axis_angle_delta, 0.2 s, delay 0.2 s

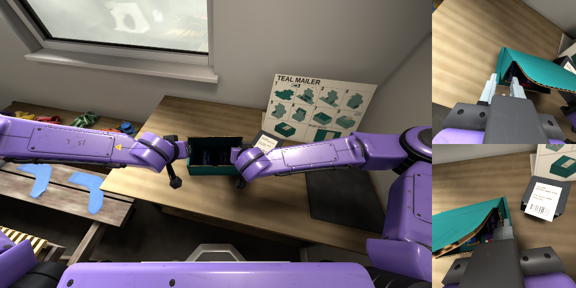R 481 -97 136, 71 0 -70, -4 -100 -3, 2. L 448 116 186, 61 -12 -79, 2 -99 16, 32. Base. Head 0 52. Camera 125 0 635, 62 0 -79, 0 -100 0

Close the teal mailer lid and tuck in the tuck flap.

right position: 0.0 0.0 -0.1; rotation: -0.11 0.99 -0.10 0.4; gripper: 0.0
left position: -0.3 2.6 4.7; rotation: -0.73 0.64 -0.26 21.9; gripper: 3.7
base: 0.0 0.0 0.0
